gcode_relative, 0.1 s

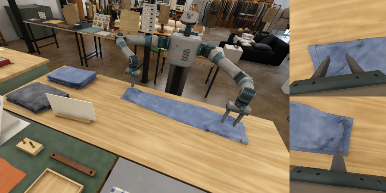R 543 -348 881, 0 0 -100, 0 -100 0, 0. L 712 471 912, 0 0 -100, 0 -100 0, 66. Base. Camera 1570 98 1617, -76 -23 -61, -35 93 8

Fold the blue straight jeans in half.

T1 G91 G1 X-2.1 Y6.7 Z-0.5
M100 (base) 1.7 -6.7 0.0
